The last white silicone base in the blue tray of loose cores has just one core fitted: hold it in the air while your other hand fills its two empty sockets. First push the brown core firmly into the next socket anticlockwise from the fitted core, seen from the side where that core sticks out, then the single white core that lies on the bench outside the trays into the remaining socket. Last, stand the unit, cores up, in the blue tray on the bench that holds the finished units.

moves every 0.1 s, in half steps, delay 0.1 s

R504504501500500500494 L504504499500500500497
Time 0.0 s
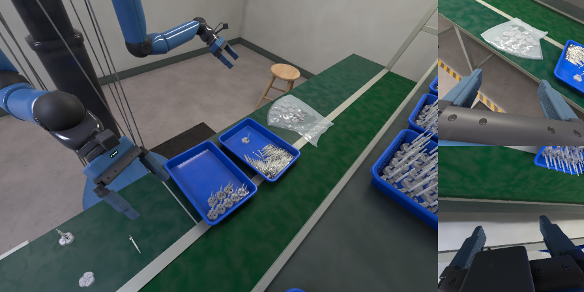C548 R474605302568564464541508591094e375590366 L533622498579555474469499405094e436593456

R494516506490488509500 L506512479500504506500
R478534518475470525500 L512524446499510517494
R466548526463456535500 L515534417501516523500
R458558533457444541494 L518538400503520528500
R454560534453436545500 L518540393505520530496
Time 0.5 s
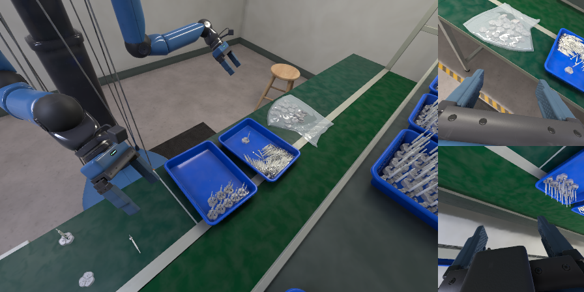C548 R468612306564570467513533593083e371591369 L535627484569565467461495408088e435593455

R452562534453434545494 L518540393509518529500
R453562536457432543500 L518542393511518526497
R453562536459430543494 L519540395514518523494
R452562534461428542500 L519538397516518522496
R452562534464426539494 L521540396518516522495
